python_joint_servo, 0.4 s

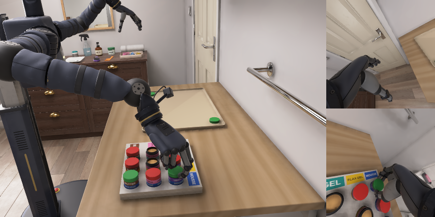R joints 74 101 -93 89 -122 50 -114, 375 -721 58, 0 -1 -100, 49 -87 0, 33, tips 14 23 124, 24 72 125, 7 71 125, -10 43 56, -22 42 51. L joints 91 61 -56 117 75 -98 50, 495 269 320, 0 0 -100, -100 0 0, 96, tips 15 12 123, 21 -106 124, 4 -106 125, -13 -107 122, -28 -104 102. Torso joints 680. Base. Camera 183 -1261 467, 28 88 -38, 95 -32 -6
right.servo_j([1.286, 1.762, -1.623, 1.554, -2.137, 0.878, -1.981])
right.gripper.move(0.033)
right.move_thumb(0.014, 0.023, 0.124)
right.move_index(0.024, 0.072, 0.125)
right.move_middle(0.007, 0.071, 0.125)
right.move_ring(-0.010, 0.043, 0.056)
right.move_little(-0.022, 0.042, 0.051)
left.servo_j([1.582, 1.065, -0.979, 2.040, 1.317, -1.718, 0.867])
left.gripper.move(0.096)
left.move_thumb(0.015, 0.012, 0.123)
left.move_index(0.021, -0.106, 0.124)
left.move_middle(0.004, -0.106, 0.125)
left.move_ring(-0.013, -0.107, 0.122)
left.move_little(-0.028, -0.104, 0.102)
torso.move(0.680)
base.move(0.000, 0.000, 0.000)

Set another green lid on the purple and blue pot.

right.gripper.move(0.035)
right.move_thumb(0.014, 0.022, 0.124)
right.move_index(0.024, 0.073, 0.125)
right.move_middle(0.007, 0.073, 0.125)
right.move_ring(-0.011, 0.043, 0.056)
